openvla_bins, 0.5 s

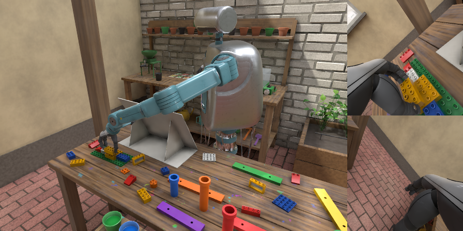R 253 -308 1806, 2 92 39, -95 -11 30, 96, tips 15 -12 123, 21 106 124, 4 106 125. L -319 167 1130, 3 91 40, 85 19 -49, 57, tips 15 -11 125, 24 -83 125, 7 -83 125. Base. Camera 654, -2 -92 -40

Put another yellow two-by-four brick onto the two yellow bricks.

128 128 128 128 128 128 255 128 128 128 128 128 128 128 128 128 128 133 130 128 128 128 112 128 128 128 128 128 128 128 128 128 128 128 128
